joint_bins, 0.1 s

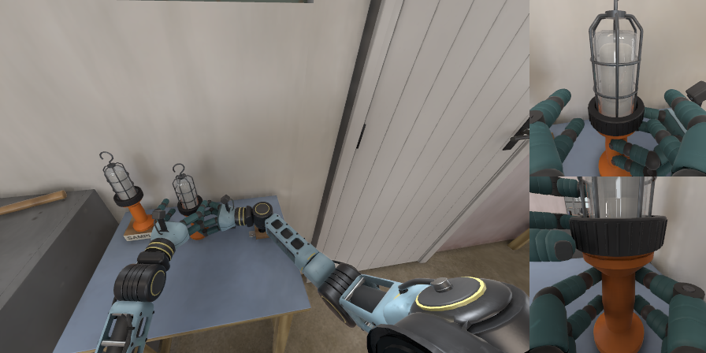R joints 24 12 -15 69 101 -51 3, 616 -51 74, 49 87 -8, 87 -49 0, 26, tips 19 -20 130, 19 22 131, -19 22 130, -19 -20 131. L joints 11 1 -29 102 10 -28 87, 591 -32 153, 84 -53 -10, -53 -85 0, 98, tips 19 57 131, 19 -57 131, -19 -47 132, -19 42 131. Torso joints 647. Base. Camera 129 -41 580, 69 -38 -61, -48 -88 0

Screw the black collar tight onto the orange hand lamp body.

128 128 128 128 128 128 128 26 128 128 128 128 128 128 128 128 128 128 128 128 134 125 129 120 126 128 131 223 128 128 128 128 128 128 128 128 128 128 128 128 128 128 128 128
